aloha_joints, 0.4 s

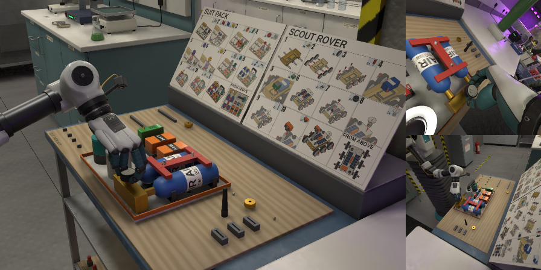R joints 23 6 80 -30 -93 71, 499 -376 66, 0 1 -100, 22 -98 -1, 28, tips 14 24 124, 25 68 125, 6 67 125, -10 43 56, -22 42 51. Torso joints 445. Base. Camera 54 -1090 535, 62 66 -42, 73 -69 0
[0.410, 0.108, 1.394, -0.519, -1.615, 1.244, 0.29, 0.014, 0.024, 0.124, 0.025, 0.068, 0.125, 0.006, 0.067, 0.125, -0.010, 0.043, 0.056, -0.022, 0.042, 0.051, 0.445, 0.000, 0.000, 0.000]

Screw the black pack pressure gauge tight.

[0.637, 0.078, 1.025, -0.563, -1.878, 1.830, 0.14, 0.018, 0.043, 0.119, 0.022, 0.056, 0.122, 0.006, 0.058, 0.121, -0.010, 0.043, 0.056, -0.021, 0.041, 0.052, 0.445, 0.000, 0.000, 0.000]
